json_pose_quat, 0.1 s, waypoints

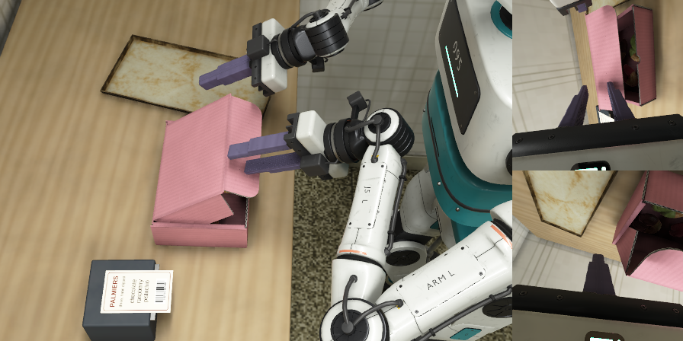R 527 -180 156, 82 -10 -56, 3 99 -14, 0. L 457 25 189, 83 -20 -52, -53 2 -85, 40. Base. Camera 443 661 1094, 0 -56 -83, -100 1 0
{"right": {"position": [0.527, -0.180, 0.156], "rotation": [0.463, -0.022, 0.883, -0.070], "gripper": 0.000}, "left": {"position": [0.457, 0.025, 0.189], "rotation": [0.283, -0.573, 0.657, -0.400], "gripper": 0.040}, "base": [0.000, 0.000, 0.000]}

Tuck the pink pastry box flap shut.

{"right": {"position": [0.565, -0.172, 0.160], "rotation": [0.371, -0.086, 0.923, -0.050]}, "left": {"position": [0.455, 0.025, 0.182], "rotation": [0.284, -0.573, 0.660, -0.396], "gripper": 0.041}, "base": [0.001, 0.000, 0.000]}
